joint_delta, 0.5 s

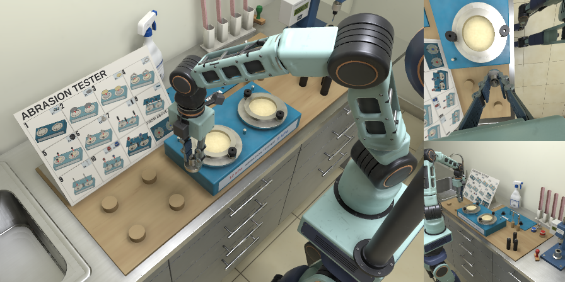R joints -68 22 -42 108 17 57 99, 401 247 169, -1 0 -100, -98 -17 1, 23. Torso joints 425. Base. Camera -91 670 1002, 46 -46 -76, -70 -72 1

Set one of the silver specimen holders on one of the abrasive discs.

R612469475542484486363477 B500500500
